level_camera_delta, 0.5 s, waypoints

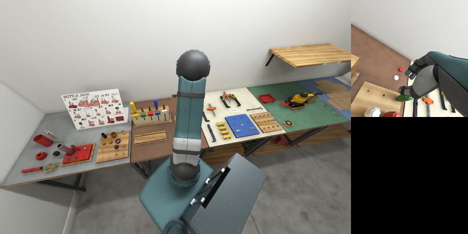R 66 662 679, 0 100 0, 9 0 100, 31, tips 15 24 125, 21 70 125, 4 70 125. Base. Head -46 52. Camera 866, 0 79 62, 100 0 0

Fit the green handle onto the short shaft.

R579553513500515499501i500500500m500500500 B500500500 E501500
